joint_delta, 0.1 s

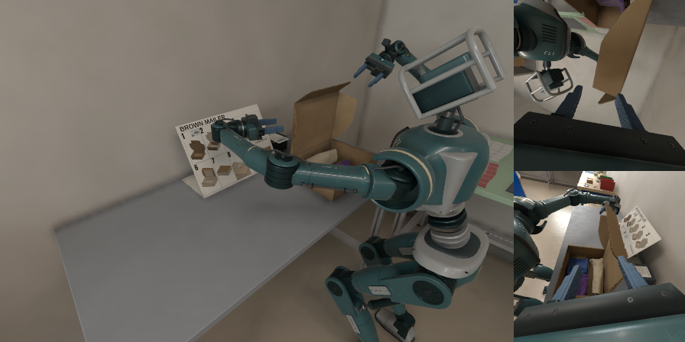R joints 122 63 -81 96 -30 75 -59, 398 -171 389, 11 88 -47, 93 8 36, 65. L joints 102 51 -100 57 7 108 -89, 474 261 281, -39 -92 -1, 92 -39 5, 59. Torso joints 266. Base. Camera -161 895 624, 66 -55 -52, -65 -76 -2

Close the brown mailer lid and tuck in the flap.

R441514509451574545441496 L500500500500500500500500 B500500500
